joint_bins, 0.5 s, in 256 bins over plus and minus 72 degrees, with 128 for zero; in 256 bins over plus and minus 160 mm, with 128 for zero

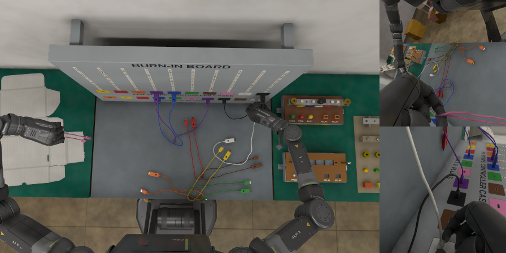R joints 37 58 -57 69 -35 33 24, 563 -364 79, 82 2 -57, -1 100 2, 4, tips 18 32 107, 18 58 109, 7 45 62, -10 43 55, -22 42 50. L joints 52 65 -28 86 115 -106 -102, 408 375 318, 29 -17 -94, 50 87 0, 0, tips 16 -42 107, 19 -51 108, 7 -45 63, -10 -43 56, -22 -42 51. Torso joints 382. Base. Camera 308 -67 1275, 13 -1 -99, 1 -100 1

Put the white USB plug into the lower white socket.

130 127 127 126 126 129 129 0 128 128 128 128 128 128 128 128 128 128 128 128 128 128 128 128 128 128 128 128 128 128 0 128 128 128 128 128 128 128 128 128 128 128 128 128 128 128 128 128 128 128
